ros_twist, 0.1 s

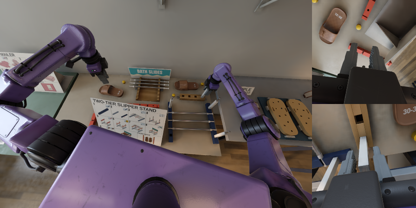R 629 -208 111, 0 0 -100, 98 20 0, 34. L 380 380 322, 0 0 -100, -87 -50 0, 26. Base. Head 17 63. Camera 110 19 749, 43 13 -89, 30 -96 0

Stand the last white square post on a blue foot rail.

right_twist: {linear: {x: 0.001, y: 0.001, z: 0.006}, angular: {x: 0.00, y: 0.00, z: 0.00}}
right_gripper: {position: 0.000}
left_twist: {linear: {x: 0.000, y: 0.000, z: 0.000}, angular: {x: 0.00, y: 0.00, z: 0.00}}
left_gripper: {position: 0.026}
cmd_vel: {linear: {x: 0.000, y: 0.000}, angular: {z: 0.00}}
head: {pan: 0.00, tilt: 0.00}
